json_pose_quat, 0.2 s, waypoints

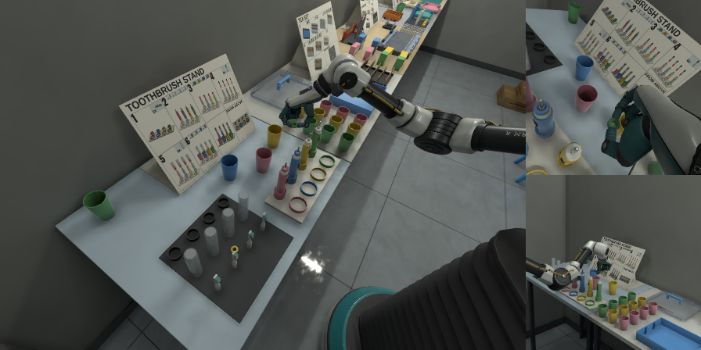R 556 -514 147, 2 17 -98, 99 -11 0, 7, tips 19 31 106, 19 61 107, 7 45 64, -10 42 57, -22 41 52. Base. Camera 659 130 643, -2 -65 -76, -100 -6 8
{"arm": {"position": [0.556, -0.514, 0.147], "rotation": [0.057, -0.744, -0.663, -0.066], "gripper": 0.007, "thumb": [0.019, 0.031, 0.106], "index": [0.019, 0.061, 0.107], "middle": [0.007, 0.045, 0.064], "ring": [-0.010, 0.042, 0.057], "little": [-0.022, 0.041, 0.052]}, "base": [0.000, 0.000, 0.000]}

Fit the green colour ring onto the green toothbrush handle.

{"arm": {"position": [0.520, -0.524, 0.166], "rotation": [0.063, -0.694, -0.714, -0.062], "gripper": 0.004, "thumb": [0.018, 0.032, 0.105], "index": [0.019, 0.056, 0.105], "little": [-0.021, 0.040, 0.053]}}
